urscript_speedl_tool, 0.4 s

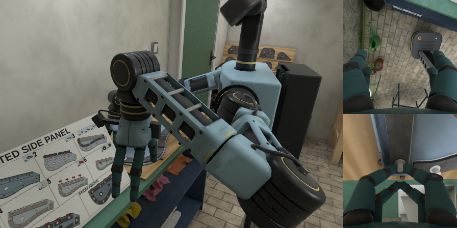R -242 566 948, -12 97 -23, 88 -1 -47, 7, tips 19 -11 131, 19 12 131, -19 6 130, -19 -5 130. L -59 321 438, 0 100 0, 22 0 98, 112, tips 19 66 131, 19 -66 131, -19 -66 131, -19 66 131. Base. Camera 1444, 2 38 92, 100 -5 0

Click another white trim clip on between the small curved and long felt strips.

speedl(in_tool([0.009, 0.001, 0.032, 0.00, 0.00, 0.00]), a=5) # right
rq_move(255) # right
set_thumb([0.000, 0.000, 0.000]) # right
set_index([0.000, 0.000, 0.000]) # right
set_middle([0.000, 0.000, 0.000]) # right
set_ring([0.000, 0.000, 0.000]) # right
speedl(in_tool([-0.001, 0.000, 0.000, 0.00, 0.00, 0.00]), a=5) # left
rq_move(0) # left
set_thumb([0.000, 0.000, 0.000]) # left
set_index([0.000, 0.000, 0.000]) # left
set_middle([0.000, 0.000, 0.000]) # left
set_ring([0.000, 0.000, 0.000]) # left
set_base([0.000, 0.000, 0.000])
